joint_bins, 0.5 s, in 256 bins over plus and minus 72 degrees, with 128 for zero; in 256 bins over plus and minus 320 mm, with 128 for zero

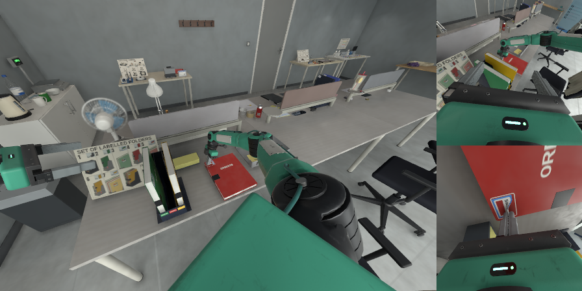R joints 56 49 -75 43 102 -68 -83, 644 -532 45, 2 31 -95, -93 36 10, 0. L joints 89 41 -81 105 -52 37 -39, 576 -22 520, 4 -93 -36, -100 -5 2, 110. Torso joints 740. Base. Camera 114 -63 791, 52 -56 -64, -73 -68 0

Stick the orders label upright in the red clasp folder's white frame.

128 128 128 127 128 128 128 35 128 128 128 128 128 128 128 255 128 128 128 128
